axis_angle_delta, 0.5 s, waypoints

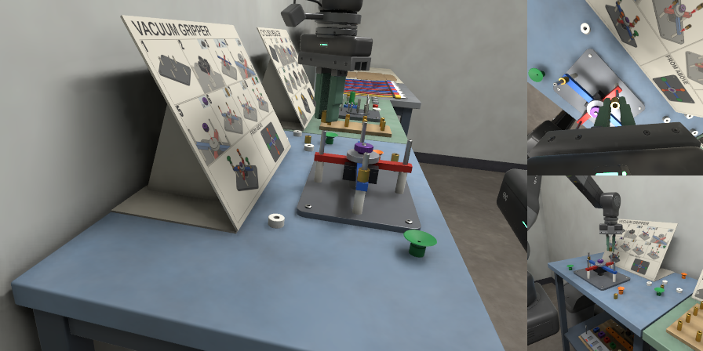R 512 85 136, 0 0 -100, 84 -54 0, 15. Camera 426 703 257, 27 -89 -36, -95 -31 5

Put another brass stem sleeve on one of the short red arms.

position: 0.2 -0.7 -0.6; rotation: -0.96 0.01 -0.28 0.2; gripper: 0.8
